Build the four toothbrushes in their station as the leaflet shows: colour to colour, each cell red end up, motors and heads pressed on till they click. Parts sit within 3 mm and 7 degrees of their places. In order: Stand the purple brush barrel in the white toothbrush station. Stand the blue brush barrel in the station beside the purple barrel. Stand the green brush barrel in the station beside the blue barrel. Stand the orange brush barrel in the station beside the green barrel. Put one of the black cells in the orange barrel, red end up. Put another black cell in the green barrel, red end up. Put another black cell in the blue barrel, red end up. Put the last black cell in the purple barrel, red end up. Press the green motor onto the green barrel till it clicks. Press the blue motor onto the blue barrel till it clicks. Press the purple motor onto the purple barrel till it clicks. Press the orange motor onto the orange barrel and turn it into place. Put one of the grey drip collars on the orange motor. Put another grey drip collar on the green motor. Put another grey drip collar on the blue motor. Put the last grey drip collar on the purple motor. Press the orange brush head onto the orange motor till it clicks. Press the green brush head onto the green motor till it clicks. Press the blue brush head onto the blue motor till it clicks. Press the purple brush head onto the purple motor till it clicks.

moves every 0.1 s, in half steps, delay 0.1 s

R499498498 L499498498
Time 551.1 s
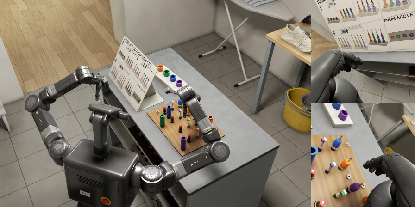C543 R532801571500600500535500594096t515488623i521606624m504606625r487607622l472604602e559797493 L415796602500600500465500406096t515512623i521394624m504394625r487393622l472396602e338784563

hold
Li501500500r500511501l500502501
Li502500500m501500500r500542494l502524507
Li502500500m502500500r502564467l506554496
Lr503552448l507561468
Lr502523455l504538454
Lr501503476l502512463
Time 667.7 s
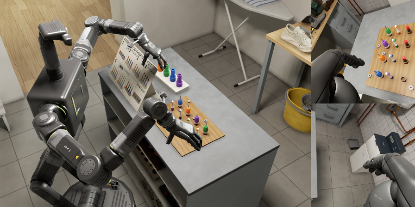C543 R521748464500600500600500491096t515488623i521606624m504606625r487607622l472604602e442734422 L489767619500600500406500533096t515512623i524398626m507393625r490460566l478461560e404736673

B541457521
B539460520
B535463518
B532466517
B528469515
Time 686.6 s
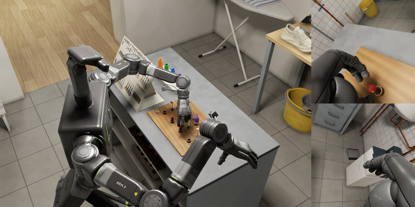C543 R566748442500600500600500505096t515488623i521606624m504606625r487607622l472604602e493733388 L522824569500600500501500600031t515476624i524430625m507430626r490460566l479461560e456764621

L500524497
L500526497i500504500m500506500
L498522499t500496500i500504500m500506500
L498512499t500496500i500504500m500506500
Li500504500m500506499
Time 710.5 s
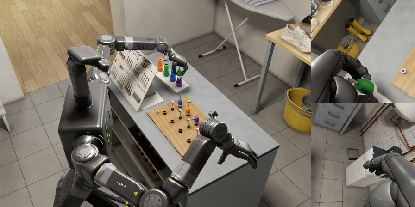C543 R566748443500600500600500505096t515488623i521606624m504606625r487607622l472604602e493734388 L522799650500600499400500492019t515472624i524438626m506438625r490457556l478458551e423738632

L457498603502492501500
L457500600502494501500
L459500597500494500500
L462500588500494500500i498511496
L468500575
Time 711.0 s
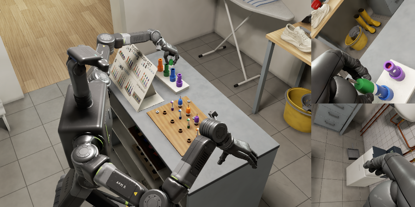C543 R566748442500600500600500505096t515488623i521606624m504606625r487607622l472604602e493734388 L512800676500600500401500486019t515472624i524438626m506438625r490457556l478458551e424740632

L473504556503498500500
L482508537
L489514522
L495516509
L497510500
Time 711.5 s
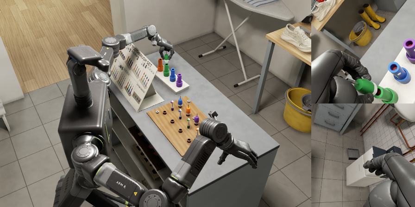C543 R566748442500600500600500505096t515488623i521606624m504606625r487607622l472604602e493734388 L506803690500600500401500484019t515472624i525438626m506438625r490457556l478458551e431745632

hold
hold
hold
L498496499
L498498499t504479494i497512496m500509497
L500500497497500500500t505469488i496517493m499513494r500500501l500500501
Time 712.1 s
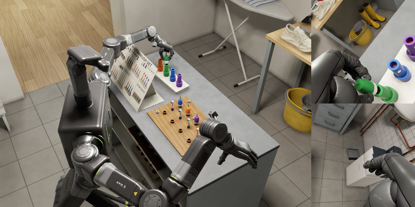C543 R566748442500600500600500505096t515488623i521606624m504606625r487607622l472604602e493734388 L506804690500600501401500484019t515472624i525438626m506438625r490457556l478458551e431745632

L498502496t505466486i496519492m499515493
L498502496498500499500t505465486
L498502496i497520492m500515493r500500499l501500500
L500508497
L500516497e507502498
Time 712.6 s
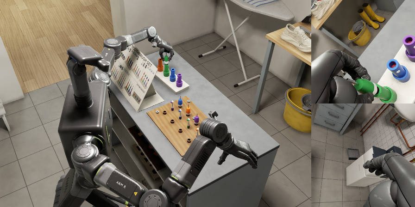C543 R566748442500600500600500505096t515488623i521606624m504606625r487607622l472604602e493734388 L506806690500600499401500484018t515472625i523438626m506439625r490457556l478458551e432746631

L498518496e506502500
L498512499e507504498
L497512497
L497514497
L497518497
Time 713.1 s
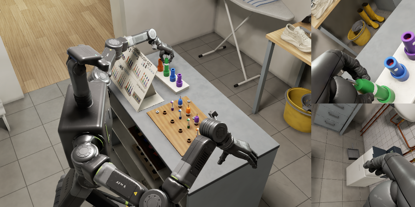C543 R566747442500600500600500505096t515488623i521606624m504606625r487607622l472604602e493733388 L506810690501600499401501484018t515472625i522438626m506439625r490457556l478458551e433747631

L498524499
L498530499
L498534499t504465485i499519493r500499500
hold
hold
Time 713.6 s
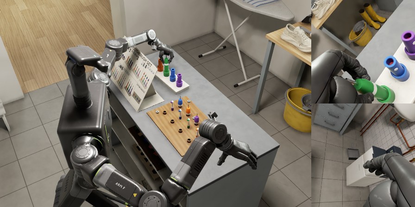C543 R565748441500600500600500505096t515488623i521606624m504606625r487607622l472604602e493733388 L506810690502600500401502483018t515471624i523438626m507439625r490457556l478458551e434748631

hold
L501530498
L500522497
L500512497
L501502498
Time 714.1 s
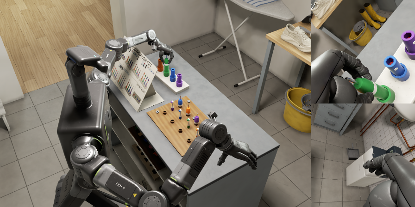C543 R565748442500600500600500505096t515488623i521606624m504606625r487607622l472604602e493733388 L506810690502600500401502483017t515471624i526439626m507438625r490457556l478458551e434747631

L501492498
L500488497
L498486496500496500500
L497486495500484500500
L495490496500470500500
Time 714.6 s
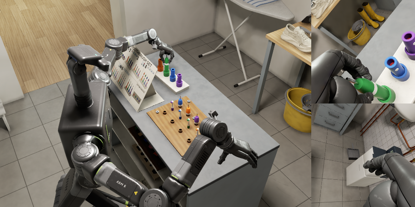C543 R566748443500600500600500505096t515488623i521606624m504606625r487607622l472604602e493733388 L506809690500600499402500482017t515471624i526439626m507438625r490457556l478458551e431745632

L497494497500462500500
L498496499500460500500
L498496499500462500500
L498496496501462498500
L498496496501462498500
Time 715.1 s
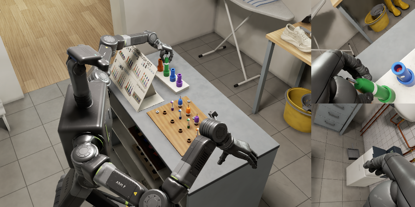C543 R566748442500600500600500505096t515488623i521606624m504606625r487607622l472604602e493733388 L506808690500600499413500450017t514471624i526439626m507438625r490457556l478458551e425741632

L498496496500460500500
L498496499498460499500
L498496499498460499500
L497496497500460500500
L500496497500460500500
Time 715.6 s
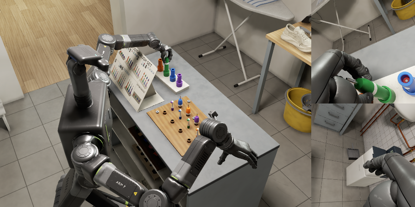C543 R566748442500600500600500505096t515488623i521606624m504606625r487607622l472604602e493733388 L506808690501600499436500423017t514471624i526439626m507438625r490457556l478458551e424740632

L500496497500460500500
L500496497500460500500
L498496496500462500500
L498496496500462500500t506466486
L498496499500462500500
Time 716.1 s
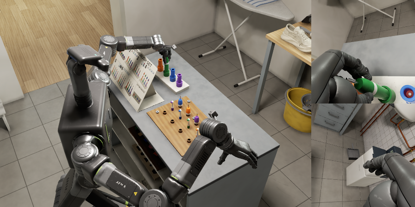C543 R566748442500600500600500505096t515488623i521606624m504606625r487607622l472604602e493733388 L506808690501600500468500405017t514471624i526439626m507438625r490457556l478458551e428743632

L498498499500460500500
L498498496500460500500
L498496496500464500500
L500496497500478500500
L498496499
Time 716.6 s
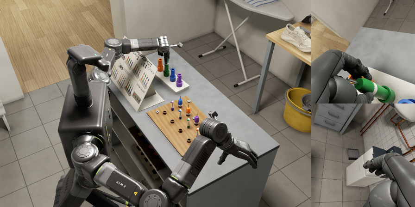C543 R566748442500600500600500505096t515488623i521606624m504606625r487607622l472604602e493733388 L506808690502600500501500400017t515471624i526439626m507438625r490457556l478458551e434747631

L497496497
hold
hold
L498504499
L500512497
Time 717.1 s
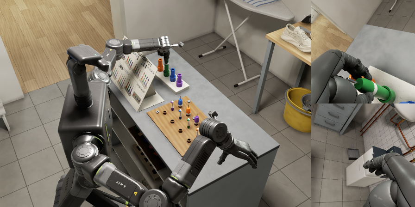C543 R566748442500600500600500505096t515488623i521606624m504606625r487607622l472604602e493733388 L506808690502600500503500400017t515471624i526439626m507438625r490457556l478458551e434747631

L498510496
hold
hold
hold
L498500499t503482495i497509497m499508497
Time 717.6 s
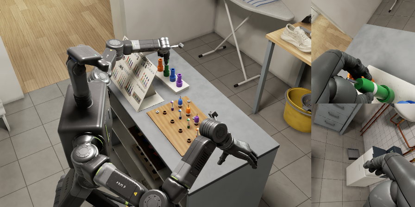C543 R566748442500600500600500505096t515488623i521606624m504606625r487607622l472604602e493733388 L506810690502600500503500400017t515471624i526439626m507438625r490457556l478458551e435747631

Lt500500501i500501500m500501500
L498498499t500501500i500499500m500499500
Lt500501499i500498500m500498500
L500496497t500500499i500498500m500497500
L498488496t500501500i500497500m500497500
L497472497t500507500i499491500m500492500r500502503l500502502
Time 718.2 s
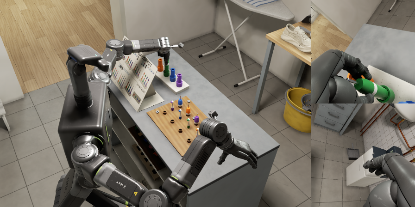C543 R566748443500600500600500505096t515488623i521606624m504606625r487607622l472604602e493733388 L506810690502600500503500400023t515474624i526436626m507436625r490457556l478458551e435747631

L497454497t500511500i499487499m500488500r500501503l501502503
L500436497t500515500i498484500m500484500r500502506l501502506
L500424494t500510500
L503426471500504500500
L511442444500508500500r500500502l500500502
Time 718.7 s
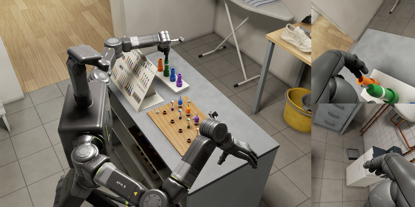C543 R566748442500600500600500505096t515488623i521606624m504606625r487607622l472604602e493733388 L506797690502600500503500400054t514488625i524419626m507419625r490459562l479461557e433744631

L519474419500512500500r500500502l500500502
L522506406500514500500r500500502
L525526400499518502500r500500502
L525530400499520502500
L525534400499522502500r500501501
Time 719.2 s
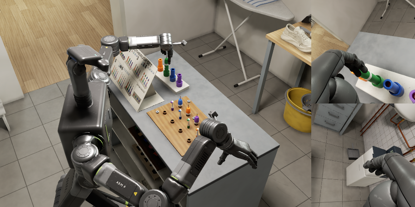C543 R566748442500600500600500505096t515488623i521606624m504606625r487607622l472604602e493733388 L511793669501600501491501400057t514490624i524418626m507417625r490459565l479461559e429742632

L524532402499524502500
L523532399499524502500e513506500
L523532399500522500500
L525530400500522500500
L522532403499520502500
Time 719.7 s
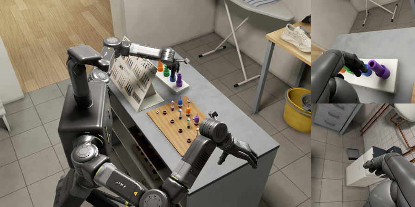C543 R566748442500600500600500505096t515488623i521606624m504606625r487607622l472604602e493733388 L518802643501600500471501404057t514490624i524418626m507417625r490460566l479461559e432744632

L522528413500516500500
L518524423500512500500
L513522442500508500500
L509522458500506500500
L504522474
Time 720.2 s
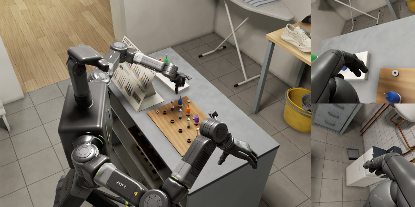C543 R566748442500600500600500505096t515488623i521606624m504606625r487607622l472604602e493733388 L524810622500600501458500409057t514490624i524418626m507417625r490460566l479461559e440751630

L500522484
L500514494
hold
hold
hold
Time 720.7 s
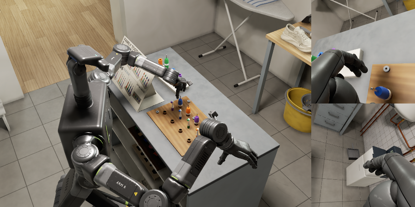C543 R566748442500600500600500505096t515488623i521606624m504606625r487607622l472604602e493733388 L525815618500600500457500410057t514490624i524418626m507417625r490460566l479461559e443753629

hold
hold
hold
L498496496
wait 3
L498514499t501495500i500504500m499505500
L500534500
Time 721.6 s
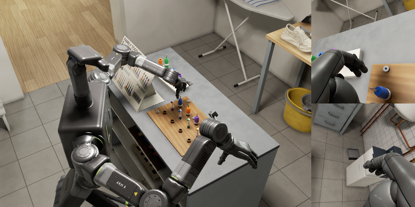C543 R566748442500600500600500505096t515488623i521606624m504606625r487607622l472604602e493733388 L525815618500600501457500410057t514490624i524418626m507417625r490460566l479461559e443753629

L498546499t500495500i500505500m500505500e508508497
L498548499t500496500i500506500m500505500
L498546499t500496500i500506500m500505500
L496546499t500496500i500507499m500505500
L496536499t500496500i500507500m500505500
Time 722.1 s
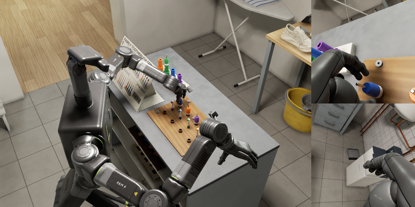C543 R566748442500600500600500505096t515488623i521606624m504606625r487607622l472604602e493734388 L525828618500600500457500410041t515482624i524427626m506426625r490460566l479461559e445756627

L498524499t500496500i500506500m500505500
L498512499t500496500i500505500m500505500
Lt500495500i500507500m500505500
L498498499t500495500i500506500m500505500
Lt500495500i499506500m500505500
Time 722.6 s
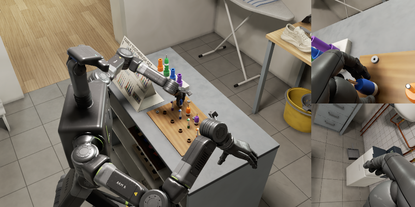C543 R566748442500600500600500505096t515488623i521606624m504606625r487607622l472604602e493733388 L525833618500600500457500410026t515476625i524436626m506433625r490460566l479461559e446759627

Lt500495500i499505500m500505500
Lt500500499i499502499m500505500
Lm500505500
L498496499t500494499i500505498m500501499
L497484497t501487498i499508498m500503498r500500498l500500499
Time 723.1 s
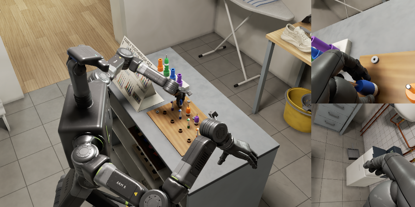C543 R566748442500600500600500505096t515488623i521606624m504606625r487607622l472604602e493733388 L525833618500600501457500410022t515476624i524439626m506439626r490460566l479461559e446759627

L498468499t501484497i499509498m500504498r500500497l501500497
L497452513m500505498
L493446533t502487497r500500497
L488444561r500500497l500500498
L486446580l500500498
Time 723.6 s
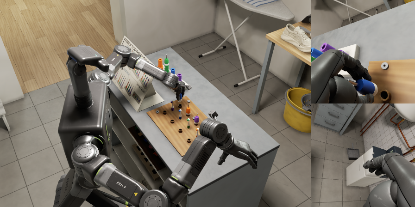C543 R566748442500600500600500505096t515488623i521606624m504606625r487607622l472604602e493733388 L524824623500600501457500410019t514474625i524440626m507439625r490460562l479461556e443755628

L483446594r500500497l500500498
L482446598l500499498
L482444598r500499497l500499498
L483446596
L482446598l500499498
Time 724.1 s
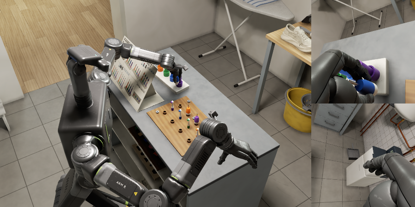C543 R566748442500600500600500505096t515488623i521606624m504606625r487607622l472604602e493733388 L520810649500600500457500410019t515474625i524440626m507439625r490460558l479460553e432746631

L482448595r500499499
L484458586t503486497
L486470575t503485496i498509497m499506497r499499499l500499499
L490488558t503484496r499499499
L493504539t502483496i498510497
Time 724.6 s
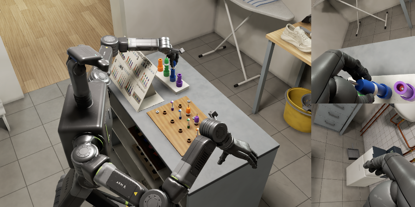C543 R566748443500600500600500505096t515488623i521606624m504606625r487607622l472604602e493734388 L516800673500600500457500410019t515473625i524439626m506439625r490458556l478458551e429742632

L494516519t502482495i498511496m500507497r500498499
L496518507
L497510500t502487497i498509497m500504498
L497502497500500500500
hold
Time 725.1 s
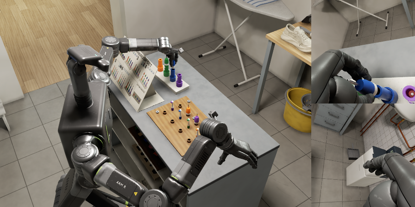C543 R566748442500600500600500505096t515488623i521606624m504606625r487607622l472604602e493734388 L516804676500600500457500410019t515473625i524440626m506439625r490457556l478458551e429743632

hold
L498498499498500499500t503484496i498510497m500506498
L500502500497500497500t504476492i497514495m500509496r500500501l500500501
L500510500t504474492i497515495m500510496
L498518499t503474491i497516494m499511495
L497520497r500500499l501500500
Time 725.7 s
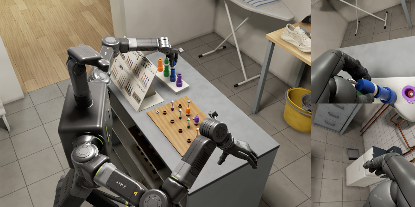C543 R566748442500600500600500505096t515488623i521606624m504606625r487607622l472604602e493734388 L516805676501600499457499410018t515473624i524439626m506439625r490457556l478458551e430743632

L497516497
L500512497
L500512497
L498514496
L497520497t504471489i497518493m500512495
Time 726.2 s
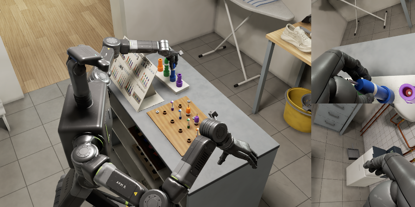C543 R566748442500600500600500505096t515488623i521606624m504606625r487607622l472604602e493734388 L516810677501600499457499410018t515472624i524440626m505440625r490457556l478458551e430744632

L498526499t505468488i497519493m500513495
L498530499t505465486i496520492m500514494
Lt504465486m500515493
hold
hold
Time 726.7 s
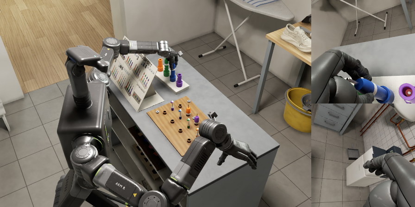C543 R565747442500600500600500505096t515488623i521606624m504606625r487607622l472604602e493733388 L516810676502600499457500410017t515472624i525440626m505440625r490457556l478458551e431745632

hold
L500518497
L500506497
L498496499
L498488499
L498484499
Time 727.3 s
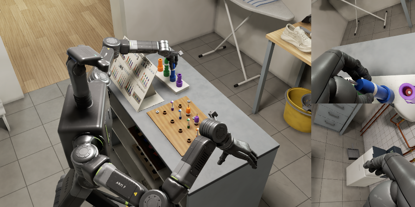C543 R566748443500600500600500505096t515488623i521606624m504606625r487607622l472604602e493734388 L516810677501600499457499410017t515472624i525440626m505440625r490457556l478458551e430745632

L498482496500498500500t503473490i497517494m500512494l500500499
L498486496500486500500t503475492i497515495m500511495
L498490496500472500500
L498496499500466500500
L498496499501466498500
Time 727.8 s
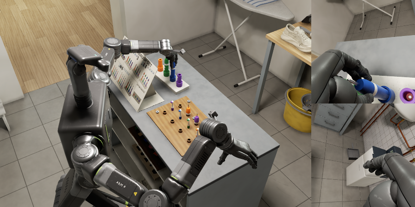C543 R566748442500600500600500505096t515488623i521606624m504606625r487607622l472604602e493734388 L516808676501600499472499404017t514472625i525440626m506440625r490457555l478458550e433746631

L498496499500464500500e525506495
L497496497500468500500
L498496496500480500500
Lt505474491l500500501
hold
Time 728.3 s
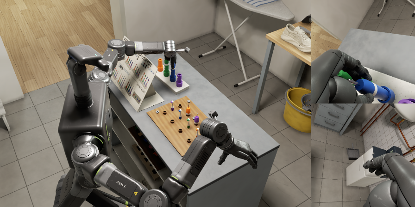C543 R566748442500600500600500505096t515488623i521606624m504606625r487607622l472604602e493733388 L516808676502600499494499400018t514472625i525440626m506440625r490457555l478458550e437747631

hold
hold
L498500499
L498506499
L497510497
